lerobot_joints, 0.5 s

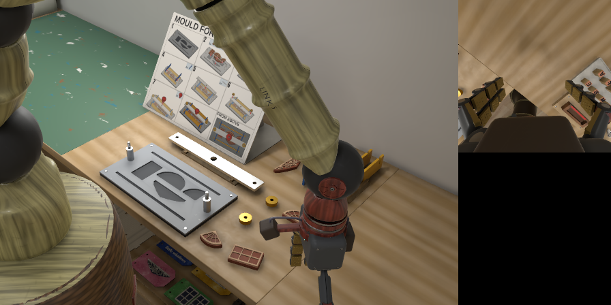R joints 16 11 35 100 0 33 -14, 513 -135 129, 0 0 -100, -3 -100 0, 132. Torso joints 255. Base. Camera 318 -649 834, 8 79 -60, 100 -10 1
{"j1.pos": 15.6, "j2.pos": 11.5, "j3.pos": 34.6, "j4.pos": 100.5, "j5.pos": 0.0, "j6.pos": 33.4, "j7.pos": -13.9, "grip.pos": 100, "t1.pos": 254.8, "forward.pos": 0.0, "left.pos": 0.0, "turn_left.pos": 0.0}

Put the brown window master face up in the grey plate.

{"j1.pos": 4.7, "j2.pos": 8.0, "j3.pos": 39.0, "j4.pos": 107.4, "j5.pos": 0.1, "j6.pos": 25.4, "j7.pos": 9.5, "grip.pos": 60, "t1.pos": 254.8, "forward.pos": 0.1, "left.pos": 0.0, "turn_left.pos": 0.0}
